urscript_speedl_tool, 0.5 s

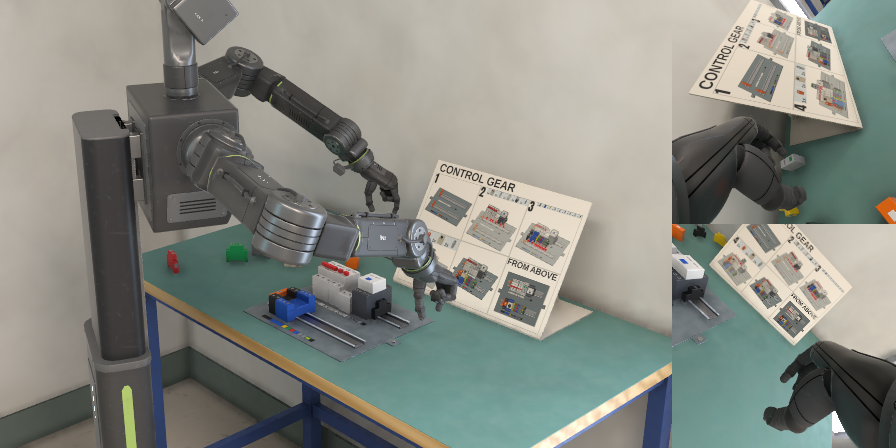R 171 823 1724, 0 100 1, 71 0 71, 21, tips 12 16 104, 12 62 105, 5 37 62, -9 34 56, -18 33 50. L 108 832 2302, 3 99 16, -97 -1 23, 27, tips 13 -12 104, 12 -67 106, 5 -37 63, -8 -34 56, -18 -33 50. Base. Camera 973, 0 35 94, 100 1 0

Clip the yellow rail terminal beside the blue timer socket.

speedl(in_tool([0.000, 0.001, 0.000, 0.00, 0.00, 0.00]), a=5) # right
rq_move(189) # right
set_thumb([0.000, 0.000, 0.000]) # right
set_index([0.000, 0.000, 0.000]) # right
set_middle([0.000, 0.000, 0.000]) # right
set_ring([0.000, 0.000, 0.000]) # right
set_little([0.000, 0.000, 0.000]) # right
speedl(in_tool([-0.153, -0.047, 0.146, 0.03, -0.05, 0.15]), a=5) # left
rq_move(170) # left
set_thumb([0.000, 0.000, 0.000]) # left
set_index([0.000, 0.000, 0.000]) # left
set_middle([0.000, 0.000, 0.000]) # left
set_ring([0.000, 0.000, 0.000]) # left
set_little([0.000, 0.000, 0.000]) # left
set_base([0.000, 0.000, 0.002])
